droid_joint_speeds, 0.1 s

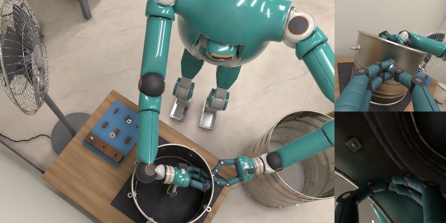R joints 86 8 -3 30 82 -88 129, 602 103 135, -22 90 -37, -51 -43 -74, 14, tips 0 -16 128, 12 11 130, -12 18 129. L joints 89 68 -107 94 69 45 115, 579 117 129, 50 -86 -1, -83 -49 26, 0, tips 0 4 144, 12 -7 145, -12 1 143. Torso joints 420. Base. Camera 821 -29 1253, -35 -7 -93, -30 95 4

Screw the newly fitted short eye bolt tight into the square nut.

[0.01, -0.01, 0.00, -0.07, 0.00, 0.01, -0.04, 0.76, 0.000, 0.000, 0.000, 0.000, 0.000, 0.000, 0.000, 0.011, 0.002, 0.08, -0.05, -0.16, -0.04, 0.05, 0.11, 0.68, 1.00, 0.000, 0.000, 0.000, 0.000, 0.000, 0.000, 0.000, 0.000, 0.000, 0.004, 0.000, 0.000, 0.00]
